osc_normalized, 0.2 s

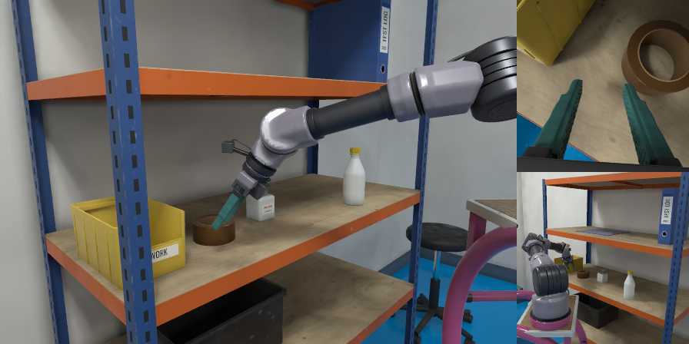R 236 787 81, 19 54 -82, 94 -33 0, 46. Camera -557 696 339, 98 1 -18, 1 -100 -1

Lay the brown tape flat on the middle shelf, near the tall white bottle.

[0.053, 0.012, 0.003, 0.026, -0.013, -0.001, -0.15]
